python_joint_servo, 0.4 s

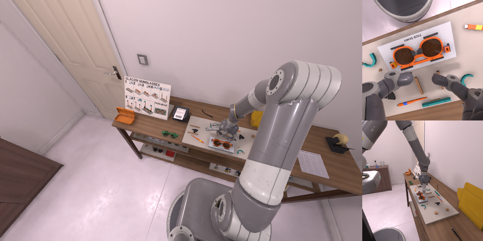R joints 3 35 6 117 -15 33 -70, 536 16 82, 0 0 -100, 36 93 0, 34, tips 0 -30 158, 30 124 157, 0 28 160, -30 122 159. Torso joints 857. Base. Camera 11 179 869, 58 18 -80, 30 -96 0
arm.servo_j([0.049, 0.617, 0.098, 2.034, -0.268, 0.571, -1.213])
arm.gripper.move(0.034)
arm.move_thumb(0.000, -0.030, 0.158)
arm.move_index(0.030, 0.124, 0.157)
arm.move_middle(0.000, 0.028, 0.160)
arm.move_ring(-0.030, 0.122, 0.159)
torso.move(0.857)
base.move(0.000, 0.000, 0.000)

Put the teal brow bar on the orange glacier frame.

arm.servo_j([-0.091, 0.735, -0.042, 1.763, -0.151, 0.750, -0.794])
arm.gripper.move(0.035)
arm.move_thumb(0.000, -0.031, 0.158)
arm.move_ring(-0.030, 0.126, 0.155)
